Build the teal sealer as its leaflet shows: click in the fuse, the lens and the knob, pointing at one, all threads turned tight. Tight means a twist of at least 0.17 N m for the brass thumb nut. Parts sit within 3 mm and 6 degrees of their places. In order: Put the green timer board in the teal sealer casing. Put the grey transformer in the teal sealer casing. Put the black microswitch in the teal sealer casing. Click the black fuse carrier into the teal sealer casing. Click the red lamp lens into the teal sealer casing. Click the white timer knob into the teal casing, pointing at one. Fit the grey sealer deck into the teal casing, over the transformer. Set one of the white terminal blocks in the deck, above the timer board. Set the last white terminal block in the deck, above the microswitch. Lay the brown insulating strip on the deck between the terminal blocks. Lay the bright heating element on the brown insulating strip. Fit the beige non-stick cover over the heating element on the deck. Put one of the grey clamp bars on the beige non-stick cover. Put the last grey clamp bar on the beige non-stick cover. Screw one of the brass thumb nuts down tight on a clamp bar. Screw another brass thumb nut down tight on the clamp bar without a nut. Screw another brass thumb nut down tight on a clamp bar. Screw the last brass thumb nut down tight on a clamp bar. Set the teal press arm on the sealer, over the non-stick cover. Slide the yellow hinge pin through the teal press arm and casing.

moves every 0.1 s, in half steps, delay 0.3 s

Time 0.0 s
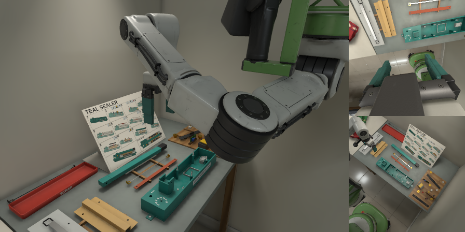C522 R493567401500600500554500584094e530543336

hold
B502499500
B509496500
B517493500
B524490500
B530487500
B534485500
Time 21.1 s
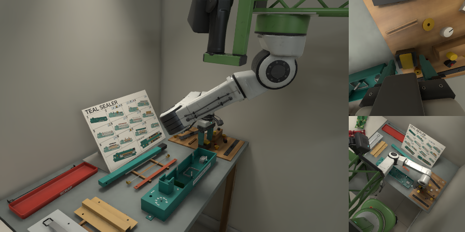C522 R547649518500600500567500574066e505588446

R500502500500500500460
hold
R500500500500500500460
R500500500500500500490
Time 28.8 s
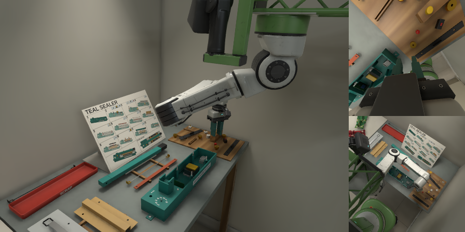C522 R559632509500600499591500542027e501580451

R555524579502526500500e551490579
R533544550502518500500e536504542
R513558521
R500548506
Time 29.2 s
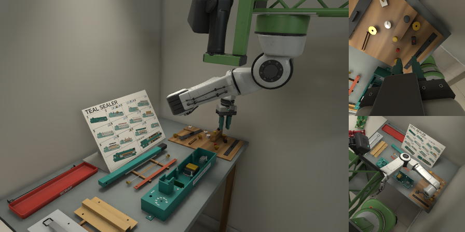C522 R573632528500600499598500520027e512578474

R498530502
R498514500
hold
hold
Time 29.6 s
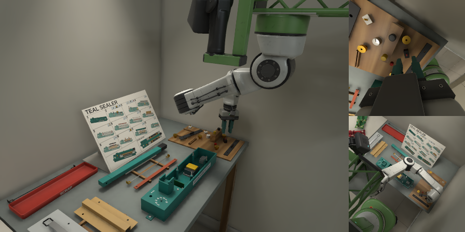C522 R578642535500600500599500512027e517580479

hold
hold
R500512500
R500526500
R500538500
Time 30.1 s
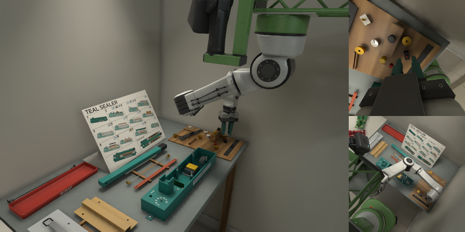C522 R578644535500600500599500512027e518581478

R498540500
R498534498
R500524498500500500473
R500512500
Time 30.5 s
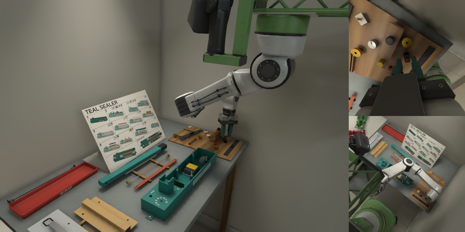C522 R578649535500600500599500512027e519584478

hold
hold
hold
hold
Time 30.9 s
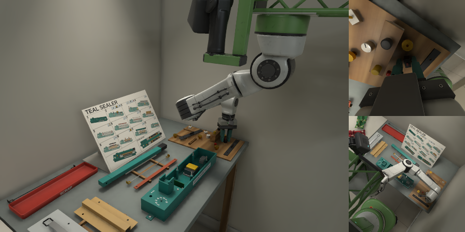C522 R578655535500600500599500512027e520586476

hold
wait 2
R500488500
R500472500e492484508
R500446500e485472511
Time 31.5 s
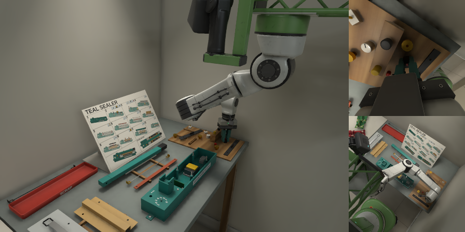C522 R578655535500600500599500512015e520586476

R498424496500502500500e481466509
R483420477500510500500e468466492
R465430454498518500500e452468469
R448458433498526500500e441476442
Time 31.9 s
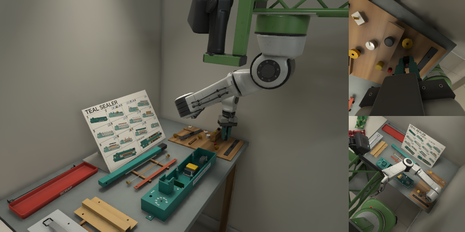C522 R578649535500600500599500512015e518583478

R441486418498532500500e438482422
R437498412498534500500e439482410
R435500410498534500500e443478405
R435500412500534500500e448472399
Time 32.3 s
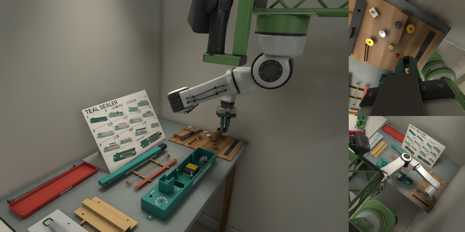C522 R571635526500600500600500500015e509576471

R435500412500534500500e452464397
R435500412498534500500
R437504412498534500500
R443518421500532500500
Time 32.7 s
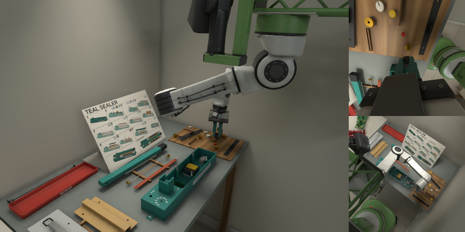C522 R558635507500600500597500475015e497572451

R452534435500526500500
R470548460498514500500
R489554485
R498544498
